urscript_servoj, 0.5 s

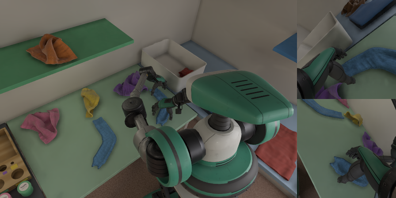R joints 69 49 -81 124 46 -58 35, 422 -34 34, -1 0 -100, 71 70 -1, 86, tips 15 -4 124, 21 97 125, 4 97 125, -12 97 122, -27 96 106. L joints 82 -1 -78 41 -83 56 134, 609 -109 37, -1 -1 -100, -22 98 -1, 86, tips 15 4 124, 21 -97 126, 4 -97 125, -13 -97 122, -27 -97 106. Torso joints 214. Base. Camera -226 474 1015, 59 -36 -72, -44 -89 9
servoj([1.2072, 0.8635, -1.4157, 2.1717, 0.8112, -1.0078, 0.6123]) # right
rq_move(27) # right
set_thumb([0.015, -0.004, 0.124]) # right
set_index([0.021, 0.097, 0.125]) # right
set_middle([0.004, 0.097, 0.125]) # right
set_ring([-0.012, 0.097, 0.122]) # right
set_little([-0.027, 0.096, 0.106]) # right
servoj([1.4389, -0.0096, -1.3674, 0.7147, -1.4568, 0.9858, 2.3421]) # left
rq_move(26) # left
set_thumb([0.015, 0.004, 0.124]) # left
set_index([0.021, -0.097, 0.126]) # left
set_middle([0.004, -0.097, 0.125]) # left
set_ring([-0.013, -0.097, 0.122]) # left
set_little([-0.027, -0.097, 0.106]) # left
set_torso([0.214])
set_base([0.000, 0.000, 0.0000])

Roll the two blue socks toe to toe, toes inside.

servoj([1.1704, 0.8554, -1.4335, 2.1412, 0.7655, -0.9709, 0.6108]) # right
rq_move(28) # right
set_little([-0.027, 0.098, 0.106]) # right
servoj([1.4109, -0.0305, -1.3681, 0.6671, -1.4542, 0.9635, 2.2996]) # left
rq_move(28) # left
set_little([-0.028, -0.098, 0.106]) # left
set_base([0.000, 0.000, -0.0002])
